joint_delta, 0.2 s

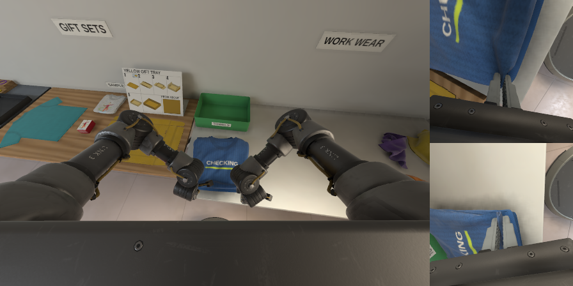R joints 69 4 -135 117 -74 -59 128, 340 -144 61, 38 -3 -92, -92 7 -39, 8. L joints 68 4 -128 113 -68 -57 -72, 358 100 60, 38 -3 -92, -92 7 -38, 6. Torso joints 883. Base. Head 0 56. Camera 121 0 787, 56 0 -83, 0 -100 0

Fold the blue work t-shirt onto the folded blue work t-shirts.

R500504502499510506487498 L500502501498506508491494 B500500500
